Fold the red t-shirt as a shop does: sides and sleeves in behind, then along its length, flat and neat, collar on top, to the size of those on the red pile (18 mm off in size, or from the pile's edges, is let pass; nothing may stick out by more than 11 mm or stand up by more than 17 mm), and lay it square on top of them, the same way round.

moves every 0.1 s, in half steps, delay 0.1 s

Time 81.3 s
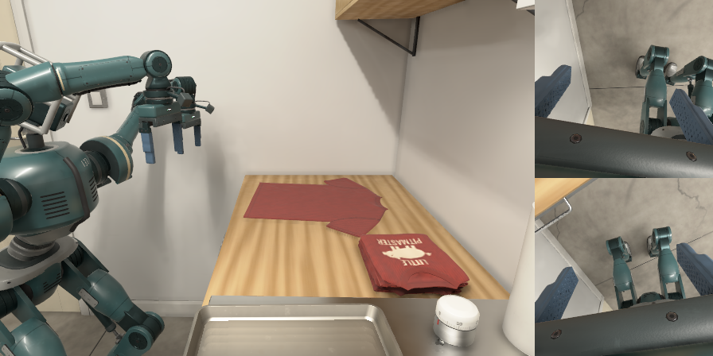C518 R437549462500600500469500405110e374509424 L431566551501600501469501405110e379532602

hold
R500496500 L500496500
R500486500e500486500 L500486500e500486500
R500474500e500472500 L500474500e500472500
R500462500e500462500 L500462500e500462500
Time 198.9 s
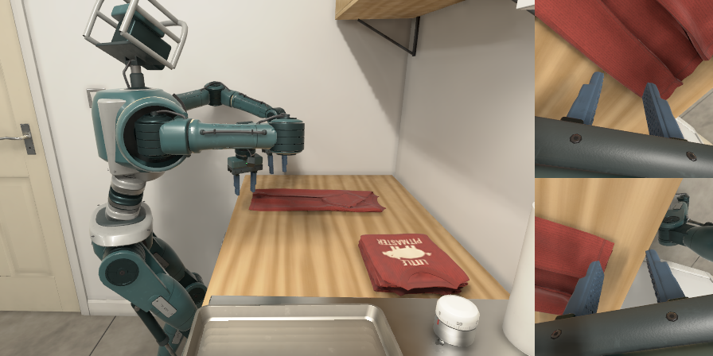C518 R482602532497600507411500454045e512537459 L510596575503600493408500461045e447524617

R511514504504526501496 L471522508500522500495
R512514507504524501500 L472522507500522500500
R512514509504524501497 L474524507502520501497
R511514511504522501500 L474524507502518501500
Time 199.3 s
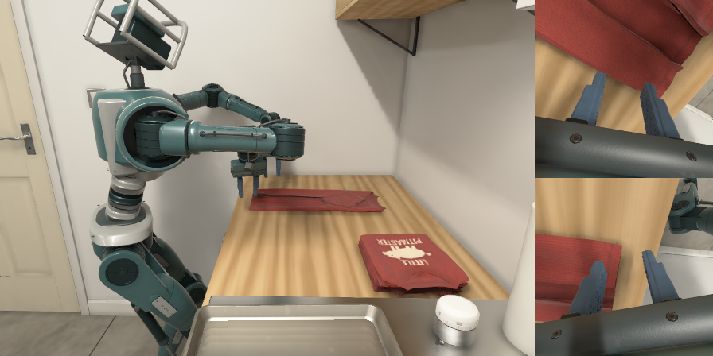C518 R484605533497599510404500472038e512539458 L504601577502600493403500477037e443526621

R512514513504522500500 L474522507502518501500e488500510
R510514512504520500500 L476522506500518500500
R511514511504518501496 L478520507500516500496
R511514511504518501500 L476520506502514501500
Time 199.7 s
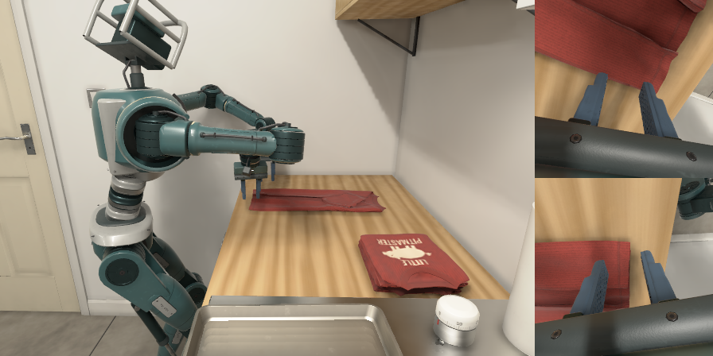C518 R487608535499599514401501488034e512542458 L499606579501600494400501490033e441527623

R509512510504516501500 L479518505502514501500
R507510509504514501500 L482518504500514500500
R509510510502514501496 L483516504500512500497
R507508509502512501500 L484514503502510501500
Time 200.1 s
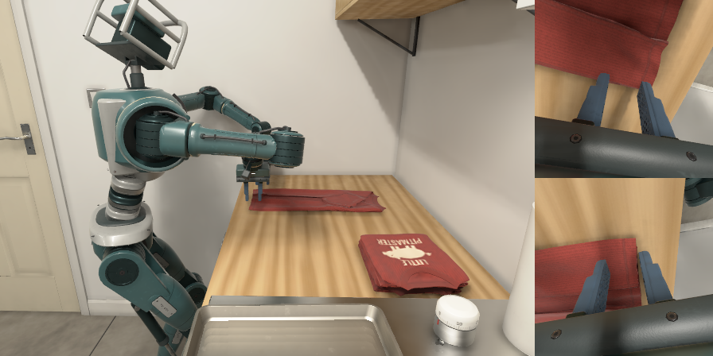C518 R489610537500599516400500499030e512544457 L494610580501600494400501500030e439529625

R505508508502510501500 L486510503502508501500
L491506501
L497502501
hold
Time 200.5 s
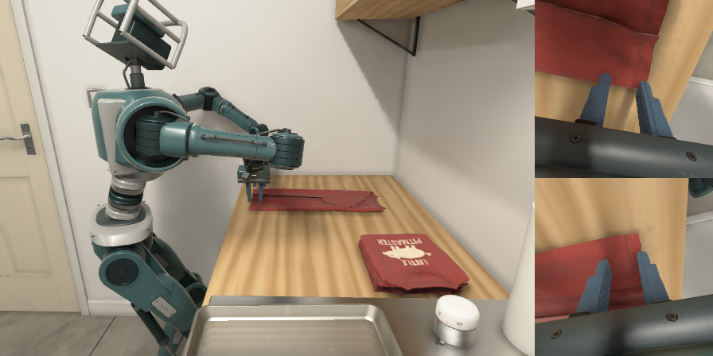C518 R490612539501599517400500505030e512545458 L492612580500600495400500505030e438529626

hold
R501504498 L498504499
R501508498 L498508499
R500512500500502500500 L496512499497502501500
R500514500 L496514499
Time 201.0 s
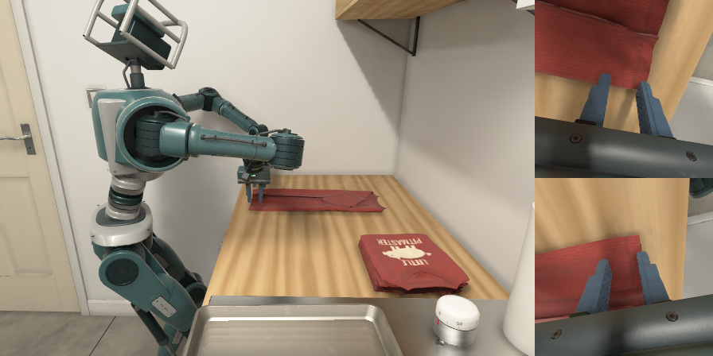C518 R490613538501599517400500505030e511546458 L492613580500600495400500505030e438530626

R500516500 L496516499
R500518500501500498500 L494516498
R500514500 L496514499
R500510500 L496510499
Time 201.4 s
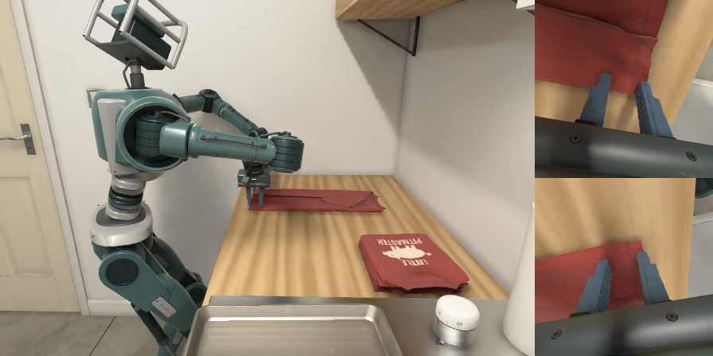C518 R490616538501599517400500506030e511547458 L491616580499600494400500506030e438532626

hold
hold
hold
R500502500 L500502500
R500504500 L500504500
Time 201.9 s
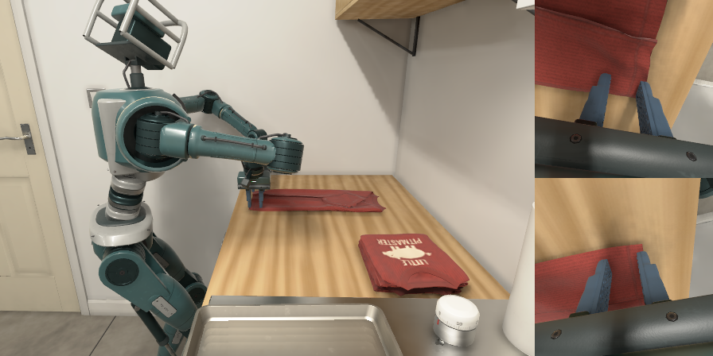C518 R490617538502598517400501506030e511548458 L490617580499600494400500506030e438532626

R500506500 L500506500
R500506500 L500508500
R500506500 L500508500
R500508500 L500508500
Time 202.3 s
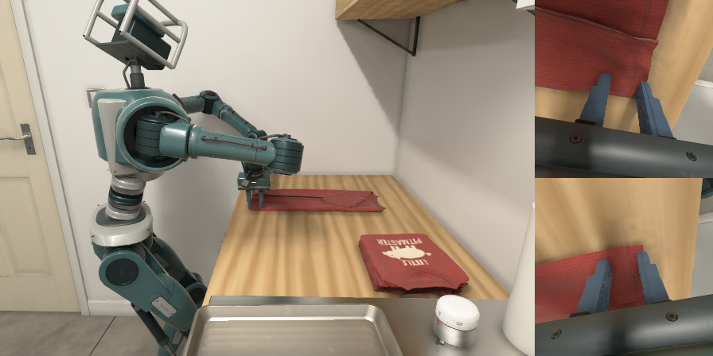C518 R490618538502598517400501506030e511549458 L490618580500600494400500506030e438533626

R500508500
R500508500 L500506500
R500508500
hold
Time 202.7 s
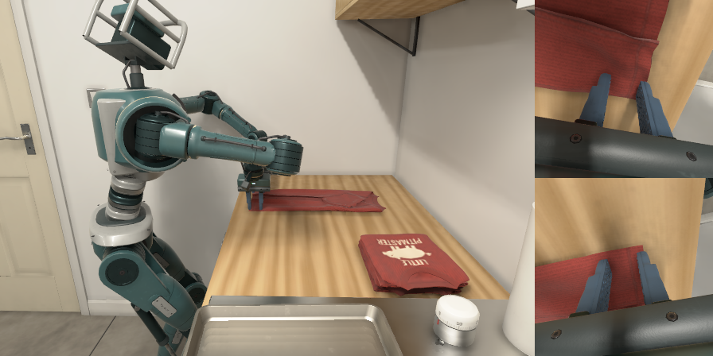C518 R490619539502598518400501506030e511549458 L490618580500600494400500506030e438533626

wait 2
R501506498499500502496 L502506501500500500496
R503506499
R504506500499500502493 L504506500500500500496
R504506500 L504506500
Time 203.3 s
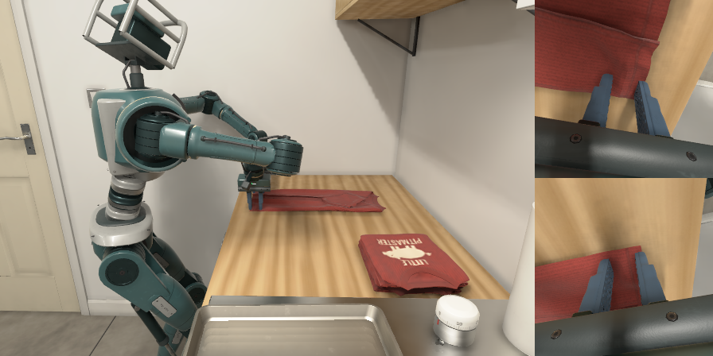C518 R490619538502598518400501506022e511549458 L491618580500600494400500506022e438533626

R504506500500500500496 L506506500500500500495
R506506500
R506506500500500500496 L506506502500500500496
R509506499 L506506500
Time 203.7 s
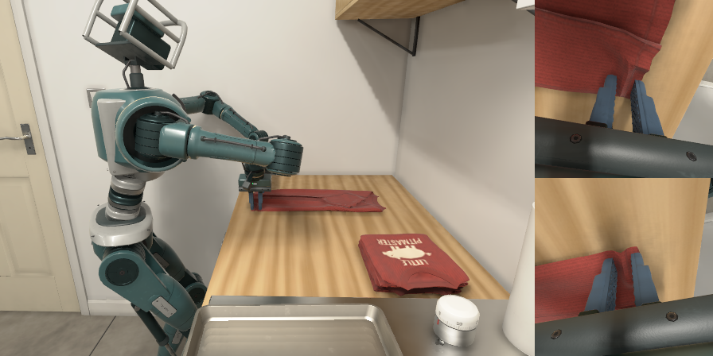C518 R491619538502598518400501505014e511549458 L492618580500600494400500506014e439533625

R507506498499502502493 L506506500500500500493
R509506499499502502493 L506506500500500500493
R504506500 L506506500
R504508500500500500495 L504506501500500500495
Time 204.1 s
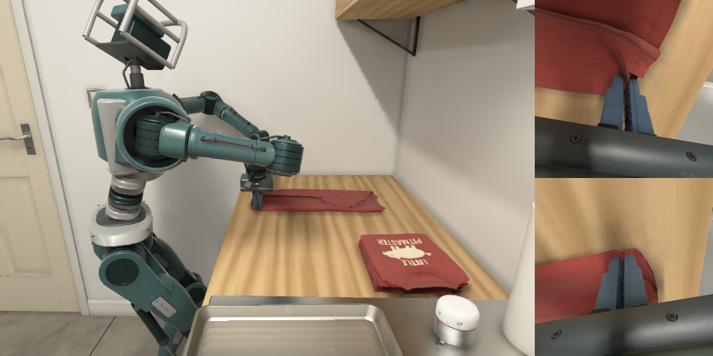C518 R492619538501598518400500506004e511549458 L493618580500600494400500506004e439533625

L502506501
R501506498
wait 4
R500500500499500502500 L500500500501500503500
R498494499499500504500 L497494501500500504500
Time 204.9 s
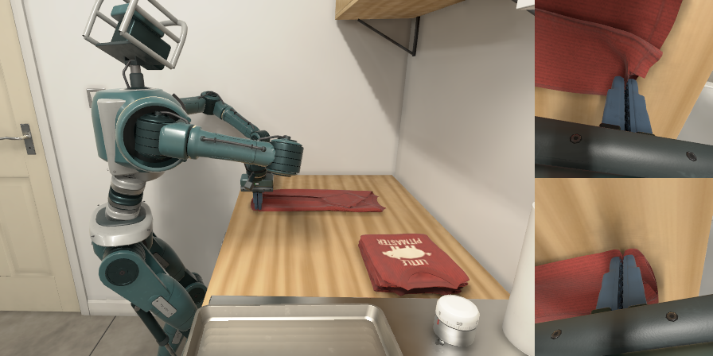C518 R493619538502598518400501506002e511549457 L493618579500600494400500506002e439534625

R498484499500500504500 L497486501500500504500
R496476499500498506500 L496478500500500504500
R496472499500498506500 L496472499500500506500
R496470499500500506500 L496470499500500506500
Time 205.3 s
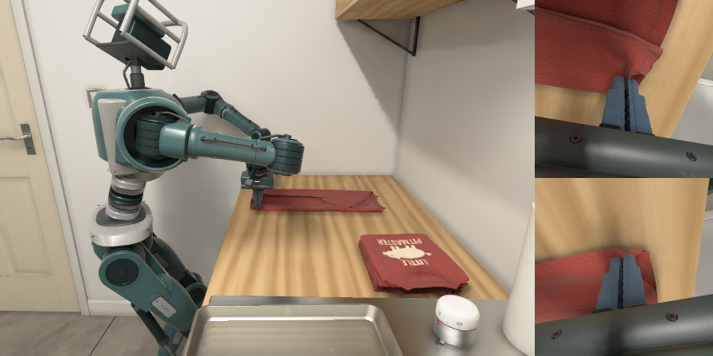C518 R492616538498598518400497506002e511548456 L493615580497600495400497506002e440532624

R494466500500500506500 L496468500502500507500
R494464500499500508500 L494466500501500509500
R494466498499500508500 L494464498501500509500
R496466499501500509500 L494466498501500509500
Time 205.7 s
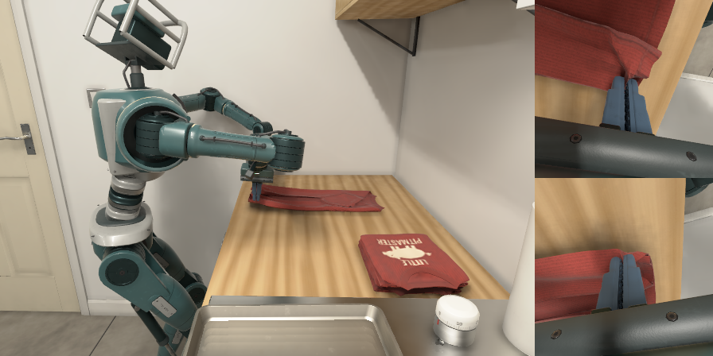C518 R491609538493598518400492506002e512545456 L491608579491600495401492506002e440529624

R494466500501498509500 L494468500502500507500e501478496
R494468500499498508500 L494470500500498506500
R496472499500500506500 L496472500500500506500
R496474499500500506500 L496476499500500506500
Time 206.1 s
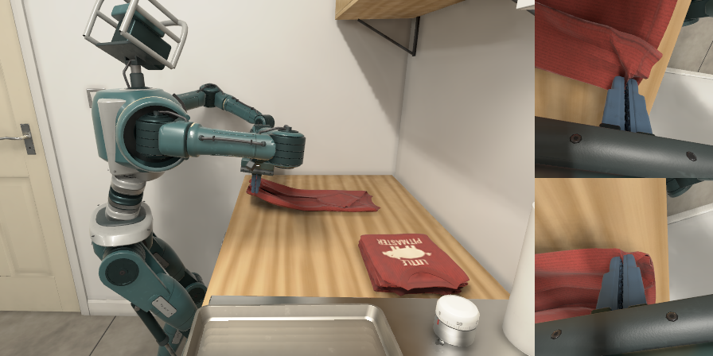C518 R490602538487598518401486505002e512543454 L490601579486599496401487506002e440525623

R496480499 L496480499502500507500
R498484499499500504500 L498484499
L500490500
hold
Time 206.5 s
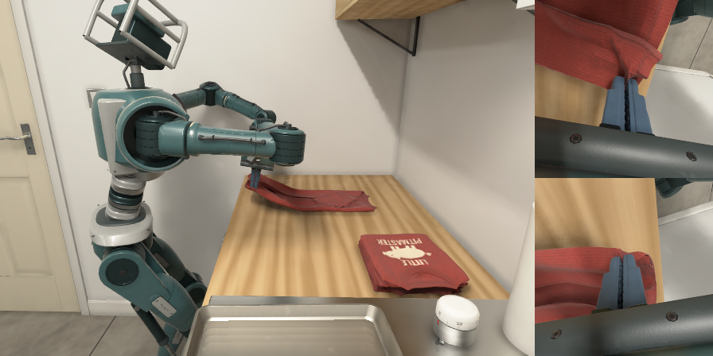C518 R489598538484597518402483505002e512541454 L489597579482598496402482506002e441524623

hold
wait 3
R497500501 L499502502
hold
hold
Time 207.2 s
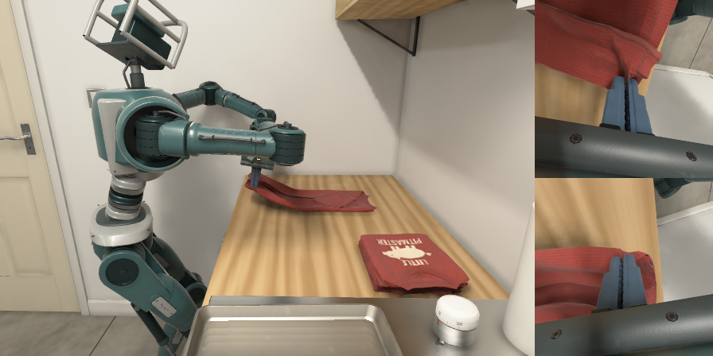C518 R489597538484597517402482505002e512541454 L489596579482598496402483506002e440524623

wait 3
R498494499501500503500 L496492500499500502500
R494486498 L494486500
R490480498501500503500 L492480499500500504500
R490476498500500504500 L490476498
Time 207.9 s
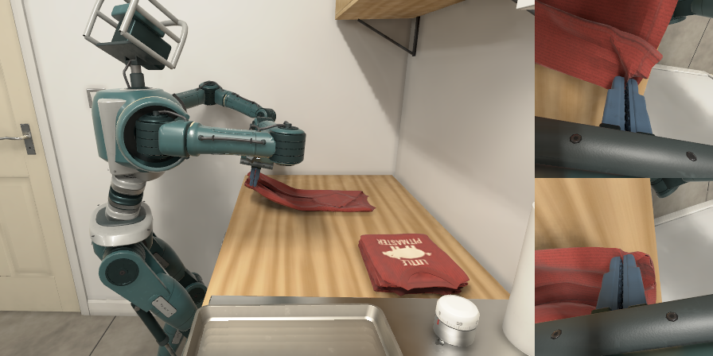C518 R488596538482597518402481505002e512541454 L489595579482598496402482506002e440523623

R488472498 L488472498500500504500
R485468499500500506500 L485468499500498506500
R485466499500500506500 L484466498499498508500
R485466499500500506500 L485464501502500507500e494480500
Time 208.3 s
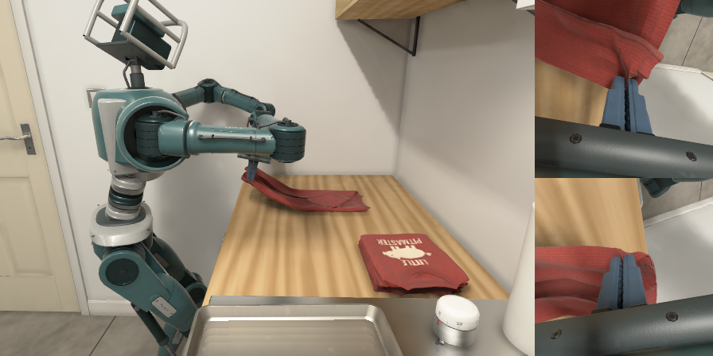C518 R486590537480596518403478505002e512539454 L486589579478598496402478506002e439521623

R484462498502500507500 L483460500502500507500e494476498
R481460499502500507500 L482458497501500509500e494478498
R481458499499500508500 L482458497501500509500e492478499
R481458499499500508500 L481458499499500508500
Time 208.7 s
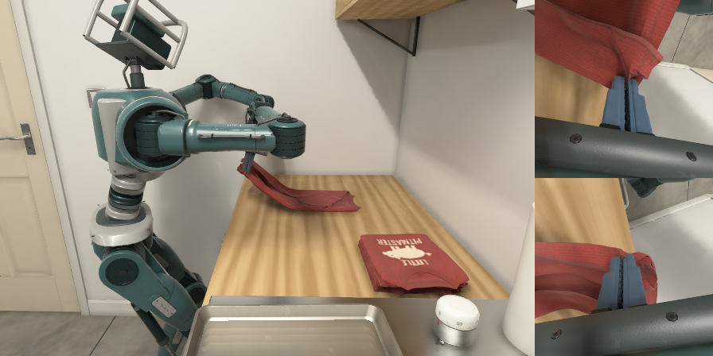C518 R482582537475595519404474505002e512536453 L483581579473596496404474505002e438516623

R484456498501500509500 L483456500499500508500
R482456497502500507500 L483456500501500509500
R482456497500500506500 L484456498502500507500
R482458497500500506500 L482458497502500507500
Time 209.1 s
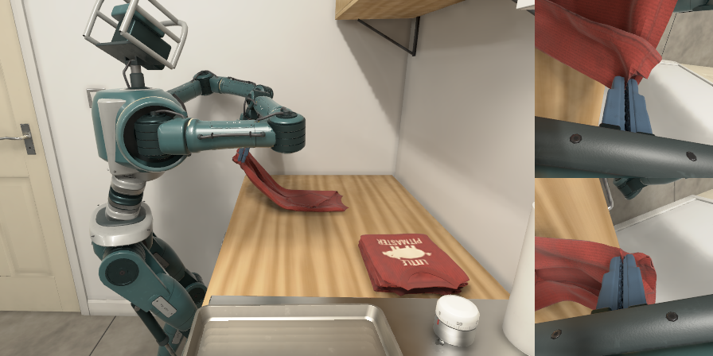C518 R478573537470593520405468505002e512533454 L479572579468595496405468505002e436513623

R483460500499500508500 L483460500500498506500
R485464499500500506500 L485462499500498506500
R487466500500500506500e499480502 L487464500500500506500e493478495
R485468499500500506500 L487468500502500507500e496480494
